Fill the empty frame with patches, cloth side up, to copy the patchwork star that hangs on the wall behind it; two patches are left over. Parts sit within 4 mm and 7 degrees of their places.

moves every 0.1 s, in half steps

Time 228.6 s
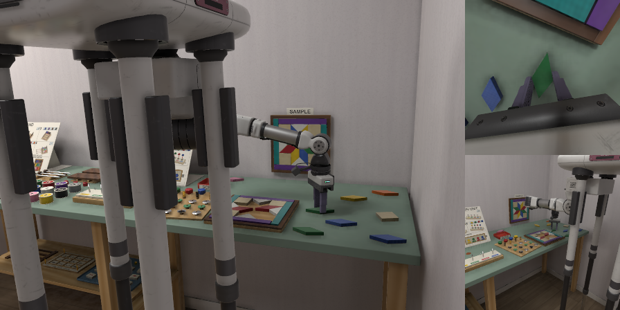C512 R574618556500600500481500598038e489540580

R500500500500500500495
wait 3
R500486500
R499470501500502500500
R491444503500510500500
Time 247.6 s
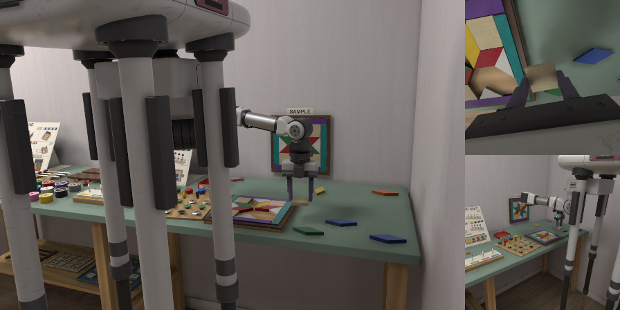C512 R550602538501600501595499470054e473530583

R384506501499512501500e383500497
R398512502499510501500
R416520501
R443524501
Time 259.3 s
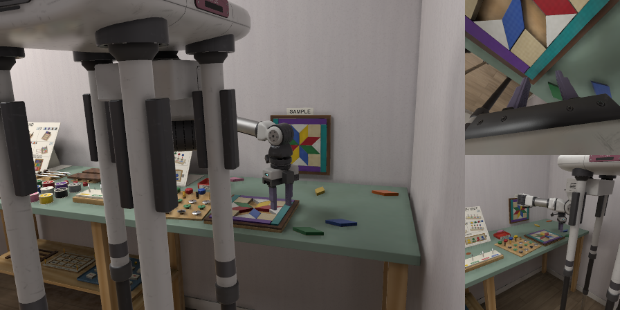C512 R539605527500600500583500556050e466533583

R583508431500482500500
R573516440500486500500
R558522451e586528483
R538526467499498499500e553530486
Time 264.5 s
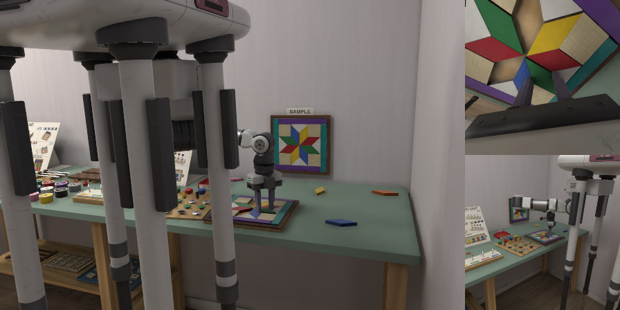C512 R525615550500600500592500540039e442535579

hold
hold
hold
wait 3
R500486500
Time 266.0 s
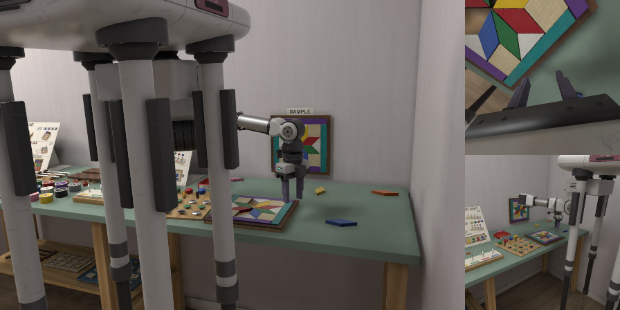C512 R551603540500600500579500561050e473533583

R608502457500476500500
R608504457500476500500
R605508460500476500500
R592518467500482497500
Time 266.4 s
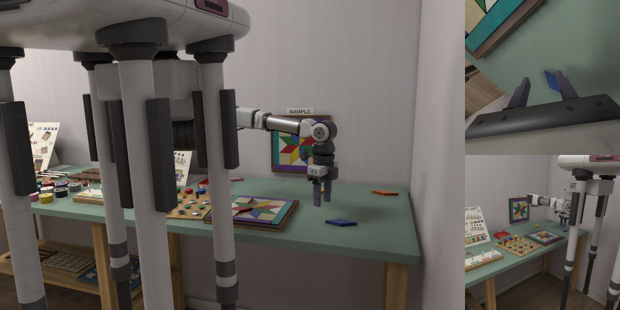C512 R573604531499600500567501574050e497535578

R573526473500490497500
R546530482
R524530491
R509520497
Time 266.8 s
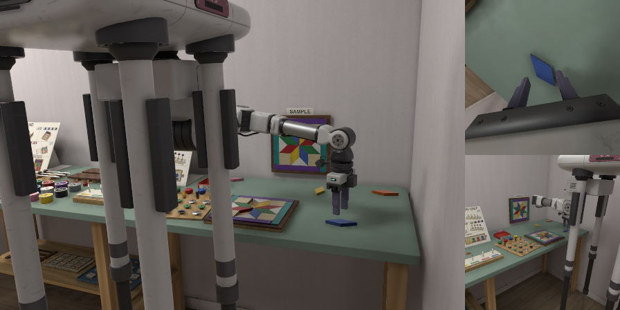C512 R583609527500600500564500577050e508539574

R503508500
R500500500500500500500
hold
R500502500
R500518500
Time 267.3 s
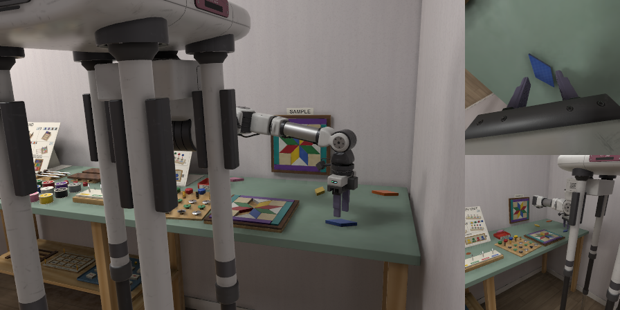C512 R584611527500600500564500577050e508539574

R501532501
R500536500e499528499
R500528500e499524499
R500516500e501508499
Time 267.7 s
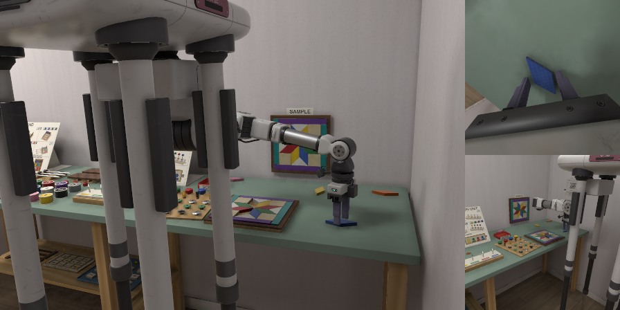C512 R584617527500600500564500577050e508544573

Re500502500
hold
R500500500500500500485
hold
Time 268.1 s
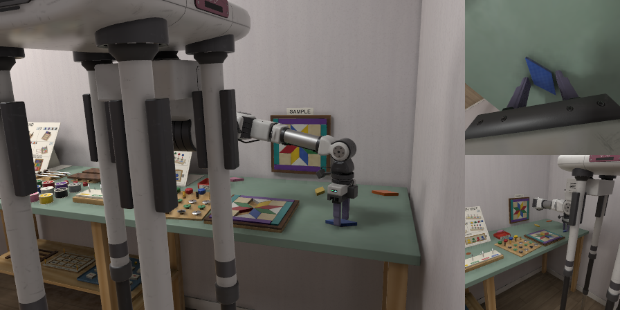C512 R584618527500600500564500577050e508544573

hold
hold
R500500500500500500495
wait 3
R500486500
R499468501500502500500
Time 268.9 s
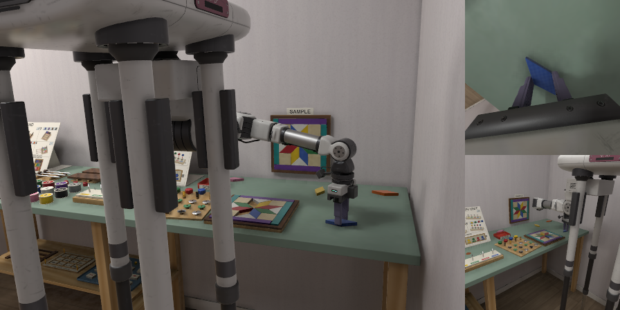C512 R584618527500600500564500577037e508544573

R491442505500516500500
R481430512500530500500
R458442528500540500500
R436466543500542500500
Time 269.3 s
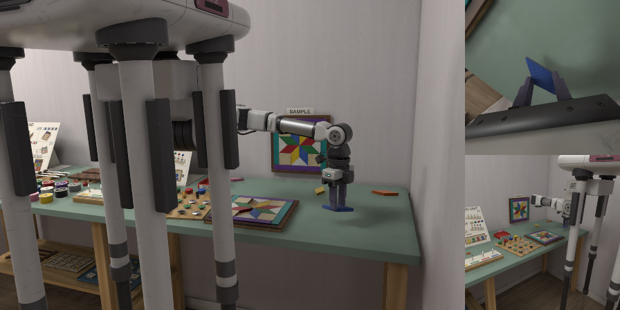C512 R580605530500600500577500564037e503537576

R423484552500542500500
R419492554500542500500
R419498551499542501500
R419500551499540501500
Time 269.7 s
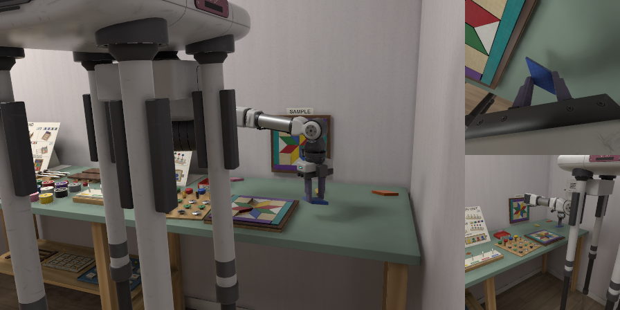C512 R566603539501600501591499542037e484534582

R420500552500540500500
R420500552500542500500
R420500552500542500500
R420500552500542500500e398500493
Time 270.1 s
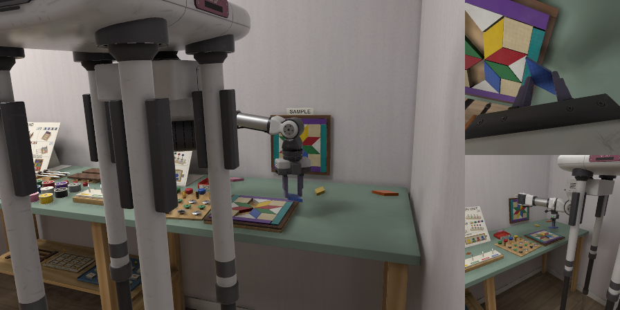C512 R547603551500600500599500510037e463532583

R420500552500542500500
R420500552500542500500
R420502552500542500500
R420506552500540500500
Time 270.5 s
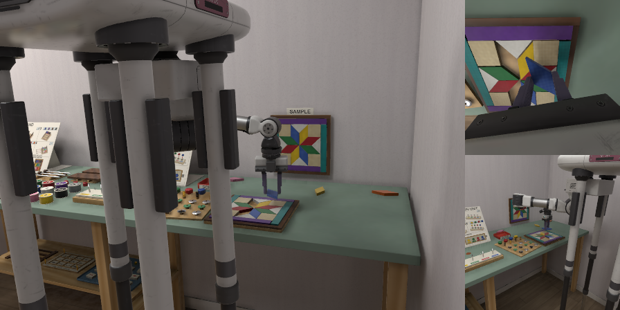C512 R533603561501600500599499484037e443531579

R426512550501534501500
R436518543501524501500
R455524528500512500500
R472524517500504500500
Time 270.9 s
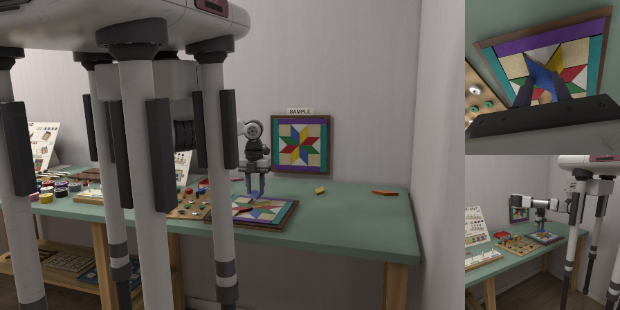C512 R517607570500600500593500463037e429531574

R488516508
hold
hold
hold
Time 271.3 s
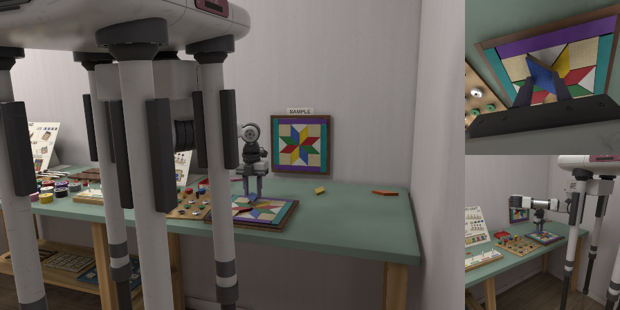C512 R516609571500600500593500463037e427532573

R500512500
R499524499
R500526500
R500518500
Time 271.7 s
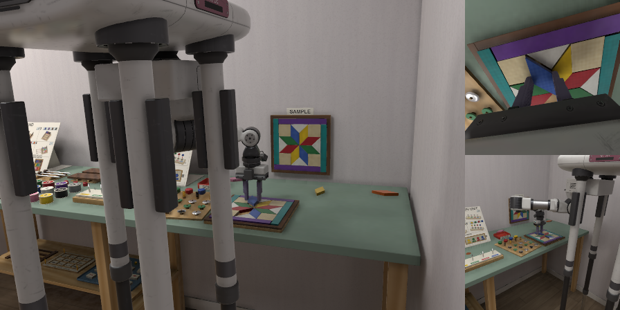C512 R516613571500600500593500463037e428533573

R500514500
R499512501500500500510
R499508501500500500506
hold
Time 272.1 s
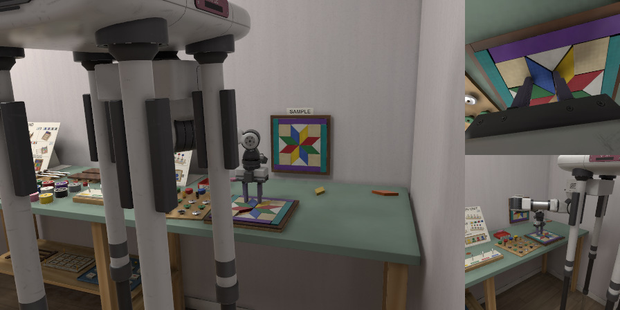C512 R515615572500600500593500463047e428535574

hold
hold
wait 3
R500486500
R503472503500498500507
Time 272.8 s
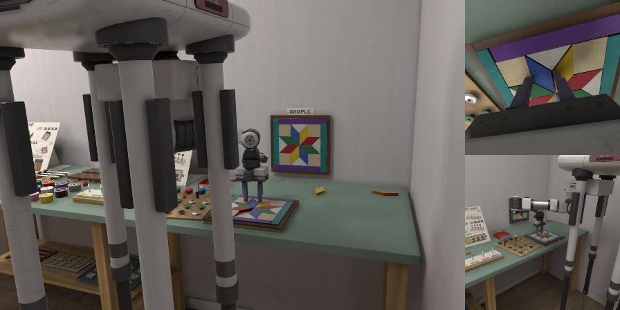C512 R515613572500600500593500463043e428534573

R515454510500496500500e508484503
R535446520500492500500
R562458535499490501500
R583478546499488501500
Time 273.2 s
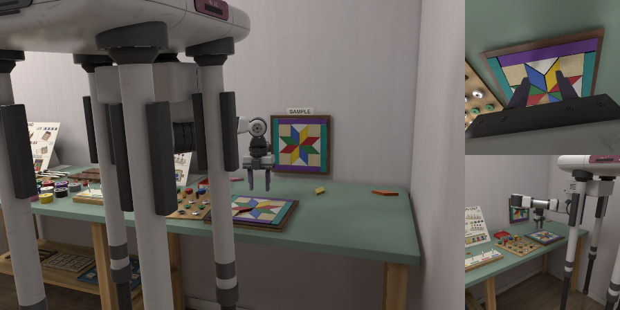C512 R524604577500600500595500469050e433531576

R594494552500488500500
R596498553500488500500
R596500553500488500500
R596502553501488499500
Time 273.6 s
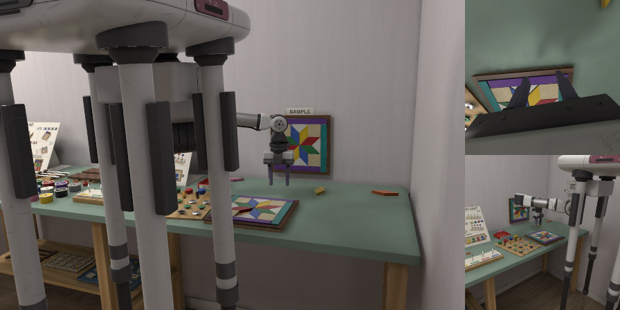C512 R544603588500600499597500477050e453532582

R596502553503488500500
R596502553503488500500
R596502553500488500500
R594504554500488500500
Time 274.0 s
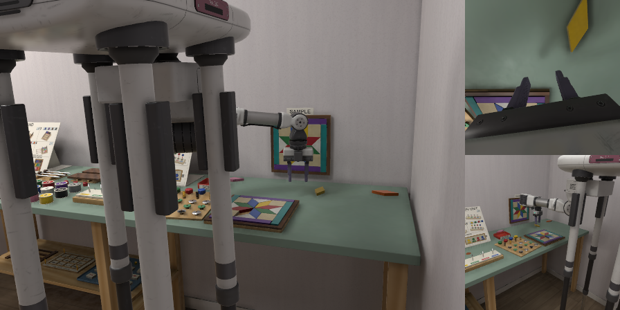C512 R564603598500600499599500486050e473534583

R594508554501488499500
R590512553503488500500
R576520544503492500500
R561526536501496499500
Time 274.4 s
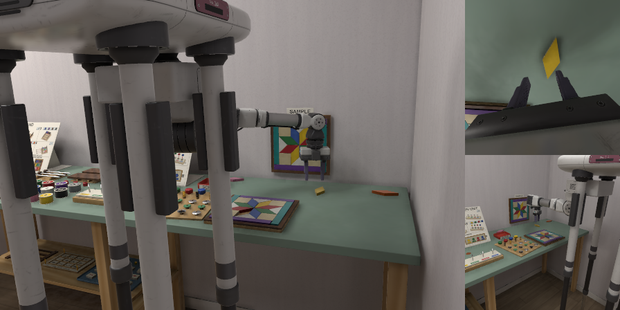C512 R579605607499600499600501492050e495537579

R539530524501498499500
R521528513
R508518506
hold
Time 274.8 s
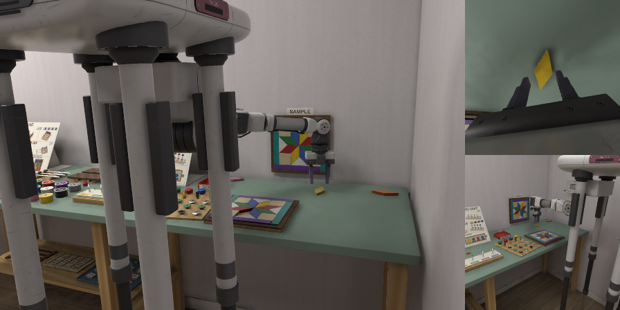C512 R585610610500600500600500493050e503541576

hold
hold
R500516500
R503532500500498500500
R503538497
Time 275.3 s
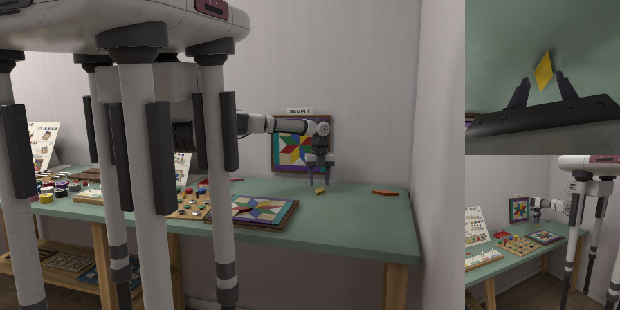C512 R585613611500600500600500493050e503542576

R501528499e507506496
R501516499
R500506500
hold
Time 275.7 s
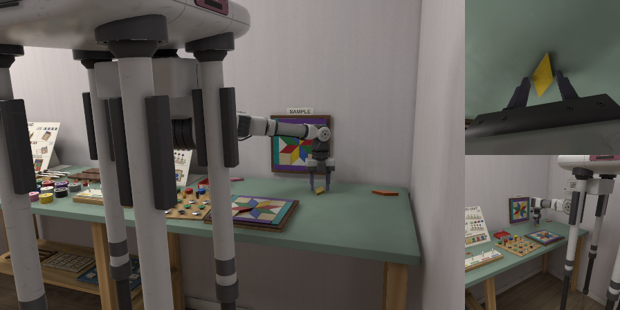C512 R586617610500600500600500494050e504543575

R500498500500500500485
R500498500
hold
hold
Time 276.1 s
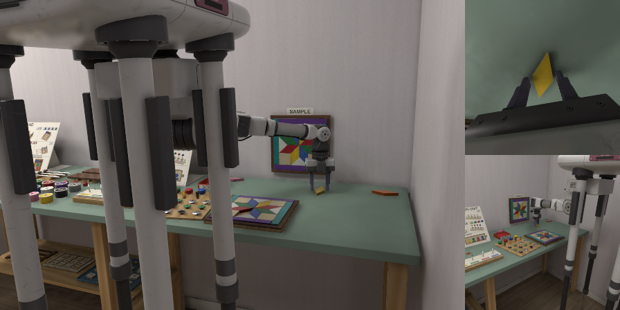C512 R586617610500600500600500494049e504543575

hold
hold
R500500500500500500495
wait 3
R500486500
R499466499
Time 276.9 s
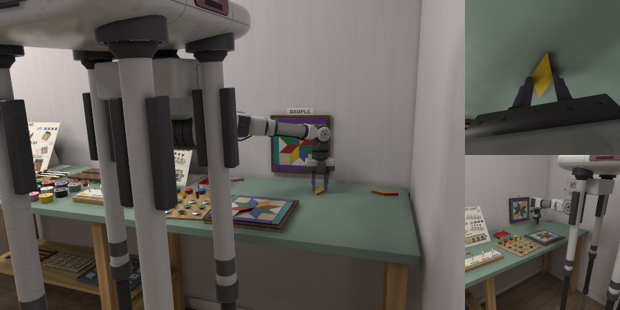C512 R586616610500600500600500494037e504543575

R489440491500504500500
R472428479500508500500
R443440460500510500500
R420464440500510500500
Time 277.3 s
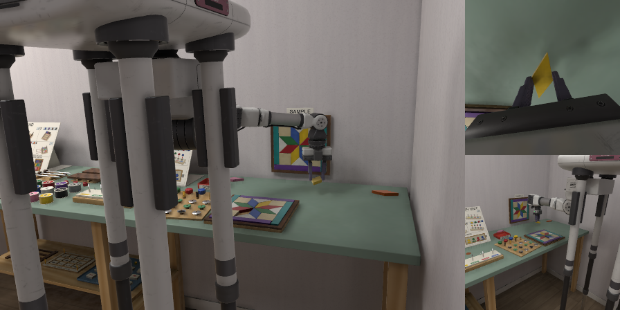C512 R580604606500600501599500489037e494535579

R406486429499510501500
R405494427497512500500
R404500426497512500500
R405500427499510501500
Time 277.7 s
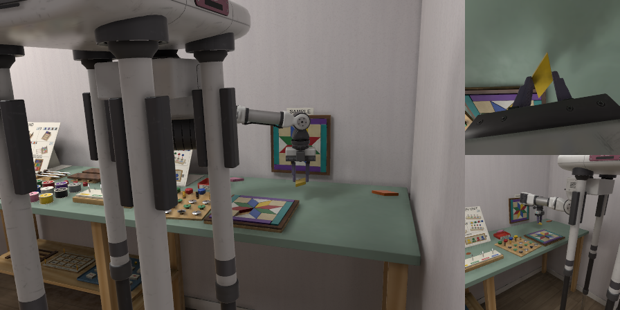C512 R561602591501600501598500481037e472531583

R405500427499510501500
R405500427499510501500
R404500426497512500500
R404498426497512500500e407494482
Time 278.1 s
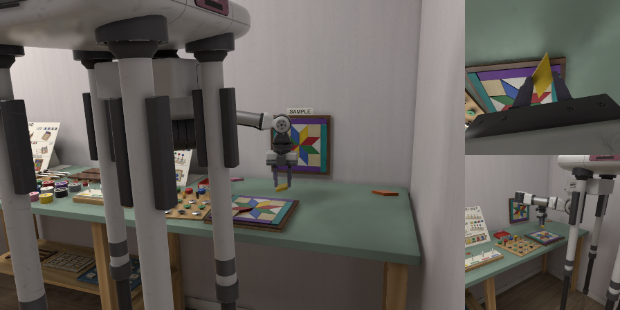C512 R541602576500600500597500474037e453528582

R405498427500510500500e409496478
R406500429500510500500
R405504427499510501500
R406506429499510501500
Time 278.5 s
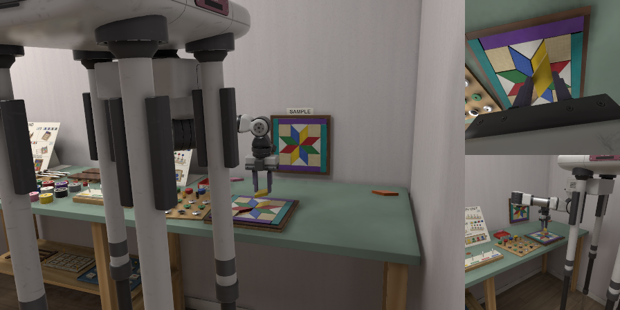C512 R522603562500600500594500467037e434527576

R417512438499508501500
R434520449500506500500
R457526466
R475528479
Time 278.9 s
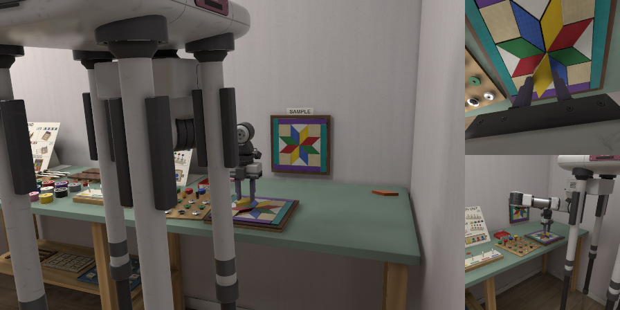C512 R508606551500600501593500463037e422527570

R489518491
hold
hold
R501500501
R501502501
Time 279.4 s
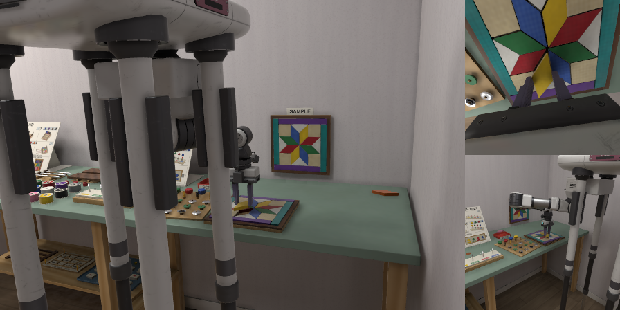C512 R506609550500600500593500463037e421528570

R500514500
R501526499
R501526499
R501520499
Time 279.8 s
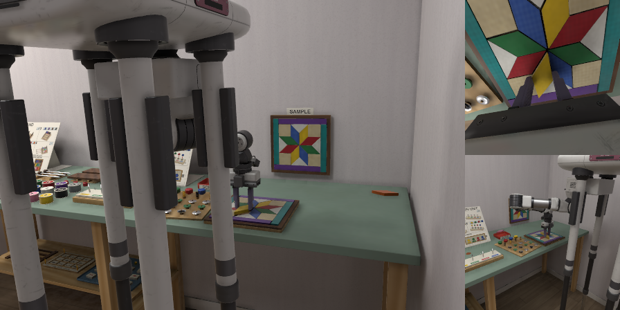C512 R507613549500600500593500463037e422530571

R501514501
R501510501500500500510
R501506501500500500506
hold
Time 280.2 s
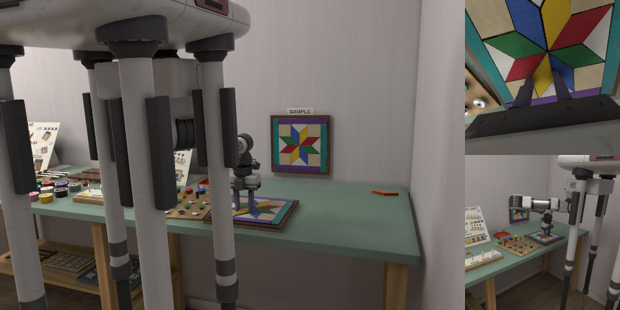C512 R507615550500600500593500463038e423531571

hold
hold
hold
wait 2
R499488499
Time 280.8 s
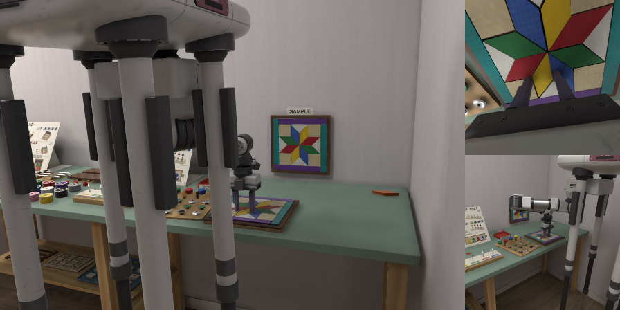C512 R507615550500600500593500463043e423531571

R500474500500500500537e492488497
R500448503e490476493
R503428506
R507412513
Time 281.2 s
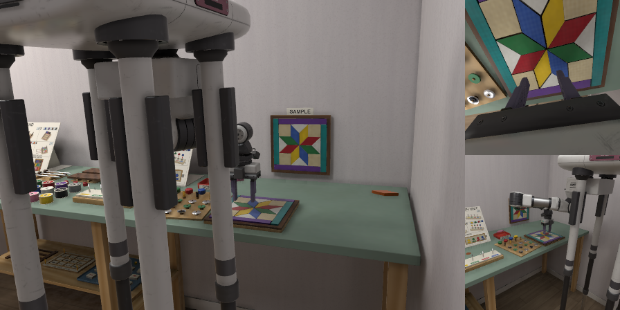C512 R507603550500600500593500463061e421527570

R513406520
R517410528
R519420529
R516442523
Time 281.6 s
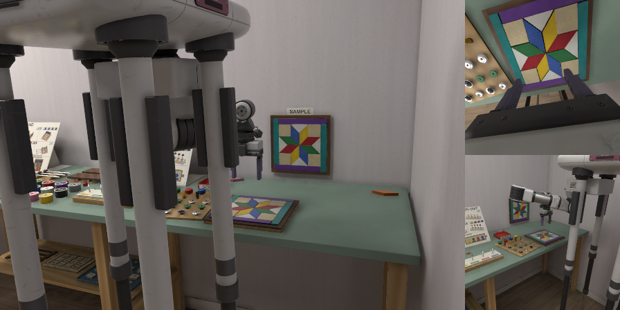C512 R511585555500600500593500463080e422517568

R512464516
R505484509
hold
hold
